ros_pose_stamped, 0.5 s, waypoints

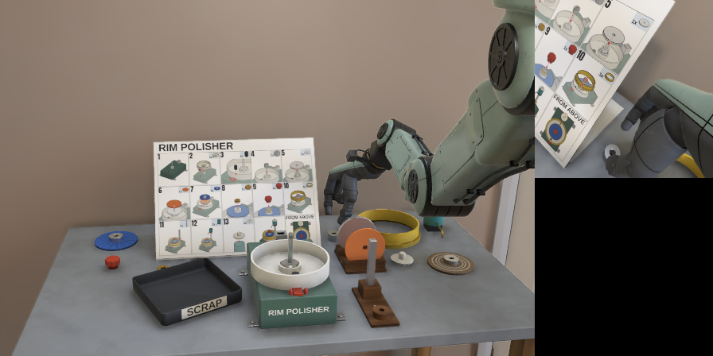R 775 -289 73, 4 24 -97, 99 -15 0, 27, tips 20 24 149, 20 88 150, 8 53 89, -13 48 80. Base. Camera -268 572 643, 80 -50 -34, -53 -85 1
pose: {position: {x: 0.7749, y: -0.2889, z: 0.0732}, orientation: {x: -0.754, y: -0.645, z: -0.094, w: 0.081}}
gripper: {position: 0.0275}
thumb: {thumb_x: 0.0198, thumb_y: 0.0238, thumb_z: 0.1487}
index: {index_x: 0.0197, index_y: 0.0882, index_z: 0.1500}
middle: {middle_x: 0.0082, middle_y: 0.0526, middle_z: 0.0895}
ring: {ring_x: -0.0134, ring_y: 0.0483, ring_z: 0.0795}
base: {forward: 0.0000, left: 0.0000, turn_left: 0.000}

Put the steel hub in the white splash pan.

pose: {position: {x: 0.7774, y: -0.2896, z: 0.0192}, orientation: {x: -0.755, y: -0.644, z: -0.092, w: 0.081}}
gripper: {position: 0.0273}
thumb: {thumb_x: 0.0199, thumb_y: 0.0238, thumb_z: 0.1487}
index: {index_x: 0.0194, index_y: 0.0877, index_z: 0.1500}
middle: {middle_x: 0.0080, middle_y: 0.0526, middle_z: 0.0898}
ring: {ring_x: -0.0135, ring_y: 0.0490, ring_z: 0.0790}
